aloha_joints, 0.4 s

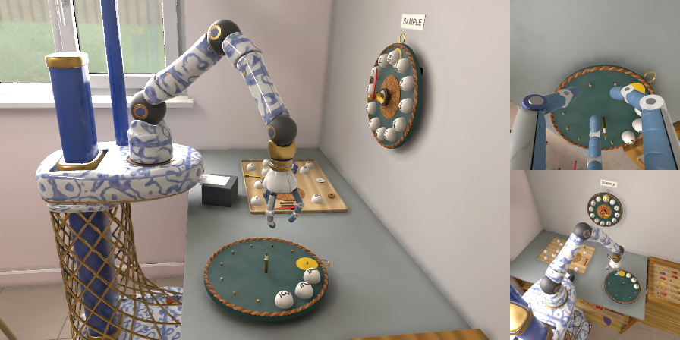R joints 18 43 -29 99 29 45 4, 436 -310 127, 1 -1 -100, 42 -91 1, 54, tips 0 -35 146, 30 17 146, -30 18 147. Torso joints 582. Base. Camera 245 -1245 660, 12 92 -38, 99 -12 3
[0.320, 0.759, -0.506, 1.725, 0.499, 0.777, 0.069, 0.38, 0.000, -0.035, 0.146, 0.030, 0.017, 0.146, -0.030, 0.018, 0.147, 0.582, 0.000, 0.000, 0.000]

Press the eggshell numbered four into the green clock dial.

[0.097, 0.687, -0.508, 1.921, 0.529, 0.666, 0.287, 0.38, 0.000, -0.035, 0.147, 0.030, 0.017, 0.146, -0.031, 0.018, 0.147, 0.582, 0.000, 0.000, 0.000]
